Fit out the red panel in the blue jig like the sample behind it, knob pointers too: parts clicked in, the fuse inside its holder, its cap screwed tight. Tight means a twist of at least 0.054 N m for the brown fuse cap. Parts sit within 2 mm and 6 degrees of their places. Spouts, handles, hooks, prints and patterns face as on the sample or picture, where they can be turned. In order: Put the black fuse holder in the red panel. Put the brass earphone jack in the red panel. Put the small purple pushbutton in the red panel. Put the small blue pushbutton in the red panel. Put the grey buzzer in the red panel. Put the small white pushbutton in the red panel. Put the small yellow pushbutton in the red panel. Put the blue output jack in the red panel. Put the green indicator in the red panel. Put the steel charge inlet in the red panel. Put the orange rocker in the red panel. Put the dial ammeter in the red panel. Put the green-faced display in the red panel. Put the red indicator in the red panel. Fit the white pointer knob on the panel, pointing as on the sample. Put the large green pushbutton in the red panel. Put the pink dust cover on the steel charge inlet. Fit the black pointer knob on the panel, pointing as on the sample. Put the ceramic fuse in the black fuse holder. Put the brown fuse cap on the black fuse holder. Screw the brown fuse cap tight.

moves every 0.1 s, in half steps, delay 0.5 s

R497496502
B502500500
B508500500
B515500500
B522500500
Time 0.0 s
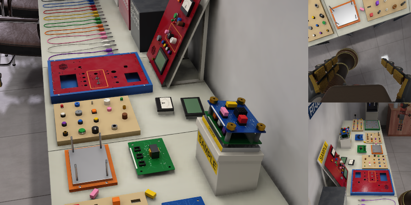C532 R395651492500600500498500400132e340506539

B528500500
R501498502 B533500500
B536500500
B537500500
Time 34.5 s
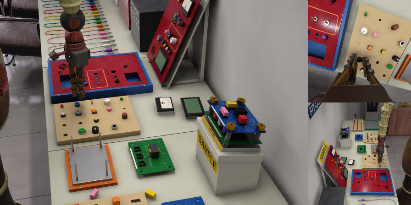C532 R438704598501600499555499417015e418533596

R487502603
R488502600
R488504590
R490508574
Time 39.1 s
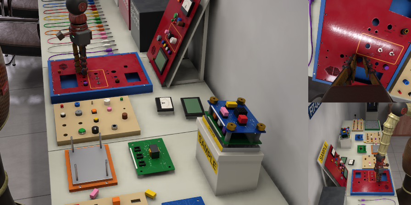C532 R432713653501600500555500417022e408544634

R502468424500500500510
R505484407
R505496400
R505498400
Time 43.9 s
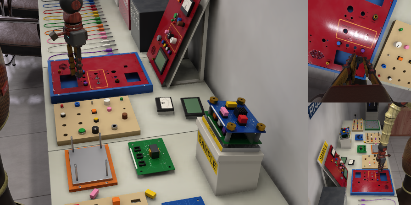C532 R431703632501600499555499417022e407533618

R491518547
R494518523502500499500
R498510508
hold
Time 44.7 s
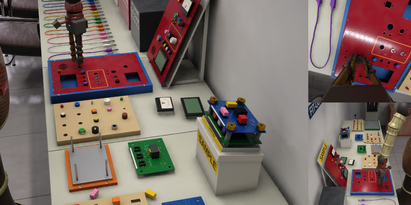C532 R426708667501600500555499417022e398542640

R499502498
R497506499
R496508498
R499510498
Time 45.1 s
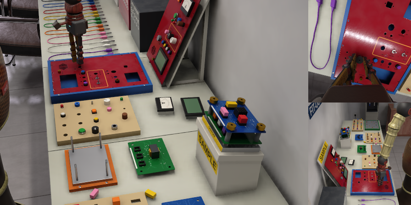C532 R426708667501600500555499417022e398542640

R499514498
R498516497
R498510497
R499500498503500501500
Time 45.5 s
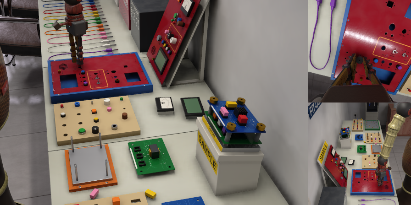C532 R426710667501600500555499417022e399543640

hold
Re509504513
hold
R497498499
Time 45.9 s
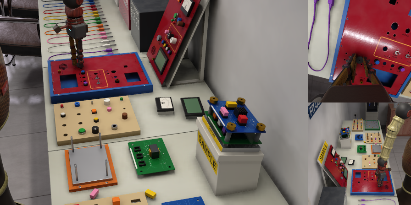C532 R426713667501600500555499417022e400546641

R496500498
R496506498
R496514498
R496524498
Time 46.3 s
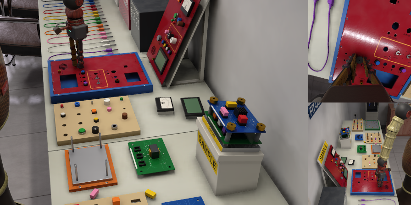C532 R426713667501600501555500417022e401546641

R497530499
R497532499500500500500
hold
R497520499
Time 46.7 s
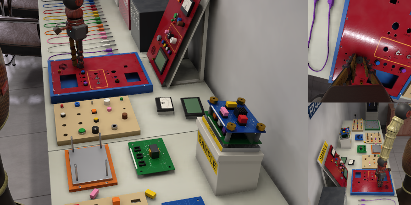C532 R426713667501600501555500417022e401546642

R497508499
R497500499
R497494499
hold
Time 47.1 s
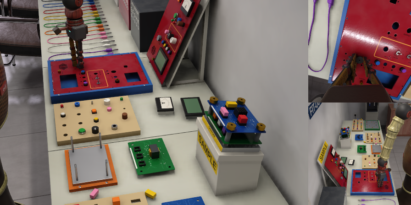C532 R426714667502600501556500417022e401547642

hold
R497494499500500500510
R497494499500500500507
hold
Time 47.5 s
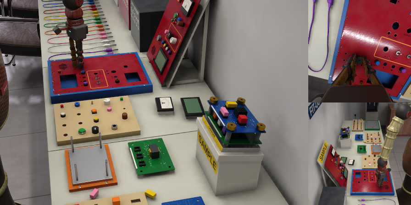C532 R426714667501600500556500417022e401546642

hold
hold
R498496497
R499488496
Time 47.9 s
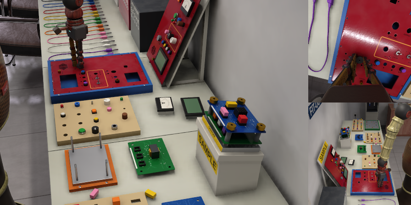C532 R426714667501600500556499417022e400546642

R499472496
R497462478500494500500
R496460445500482500500
R493472415500474500496
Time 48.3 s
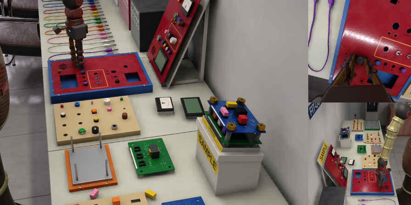C532 R426713667501600500556499417029e400546642

R495486400500470500500
R496496394500468500500
R496498394500466500500
R493498394497466499500
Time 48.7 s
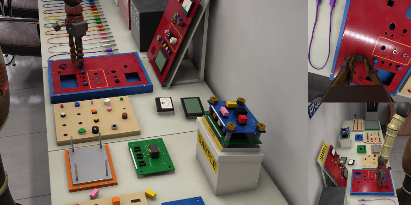C532 R426709666501600500557499418029e399541639

R493496394497466499500
R493496394500466500500
R496496394500466500500
R496498394498466501500
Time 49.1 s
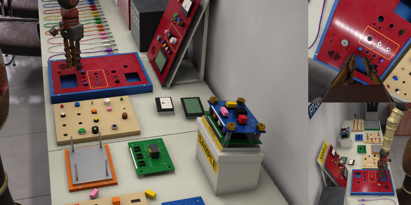C532 R425706642501600501576500434028e405535624

R498498393498464501500
R499494395499466498500
R496494394499466498500
R497502403497468499500
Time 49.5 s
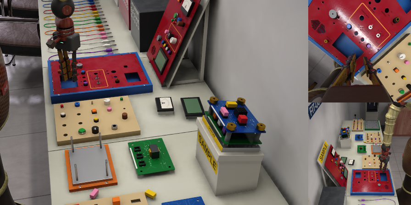C532 R424706619501600501590499456025e412533610

R501512415497474499500
R501520441497482499500
R502526470497490499500
R503520491
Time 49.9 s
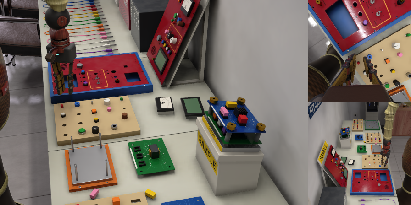C532 R424706598501600501597499477025e413533595

hold
R499498498
hold
hold
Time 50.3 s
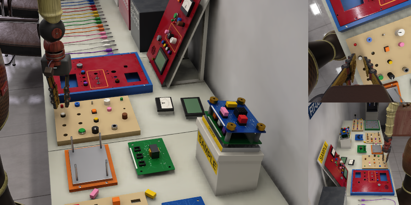C532 R423710580501600501600499497025e412538578

R499514498
R499530498500498500475
R496528498
R496514498
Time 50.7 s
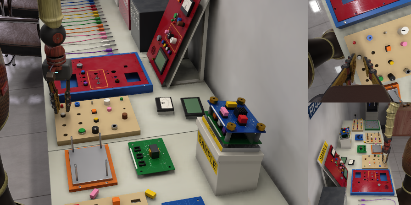C532 R424712579501600500600499498025e410540578

R496504498
hold
hold
hold
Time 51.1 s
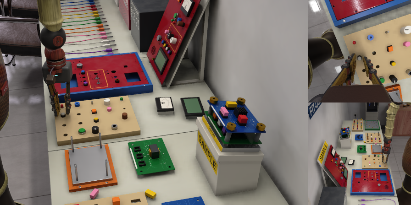C532 R424716579501600500600499498025e411543578

hold
hold
R497480499
R498462501
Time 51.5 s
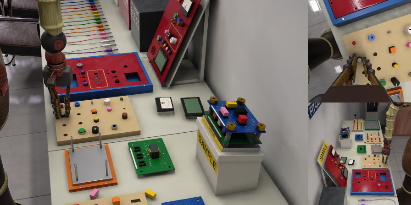C532 R424718579501600500600499499016e410545578

R501440512
R502430528
R511448560
R516478588
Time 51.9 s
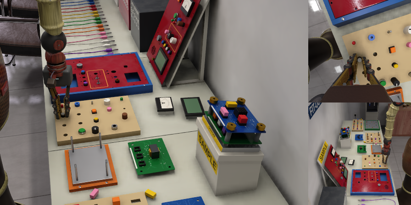C532 R424718579501600500600499499016e410545578

R519496603
R518500599
R511502574
R504502548
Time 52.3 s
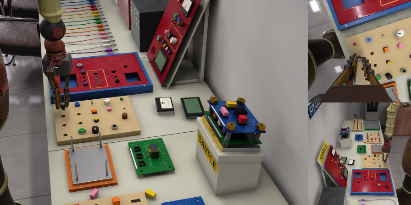C532 R424706582502600500600498498015e410534581

R501500533
R502500532
R502502535
R505502547
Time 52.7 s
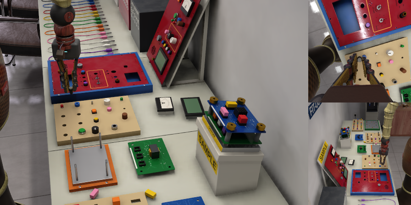C532 R430703605501600499600499499015e415531602

R510500565
R512500579
R514506578
R512512564
